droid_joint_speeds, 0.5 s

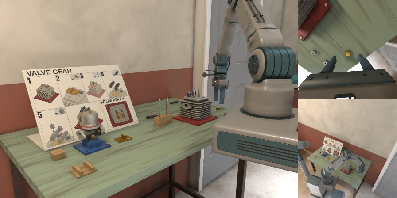R joints 54 41 -1 105 2 34 -96, 344 -413 55, 0 1 -100, 63 -77 -1, 71. Torso joints 536. Base. Camera -27 839 336, 55 -81 -21, -83 -56 0

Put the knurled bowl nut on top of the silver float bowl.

[0.00, 0.01, 0.00, 0.00, 0.00, -0.01, 0.00, 0.35, 0.000, 0.000, 0.000, 0.000]
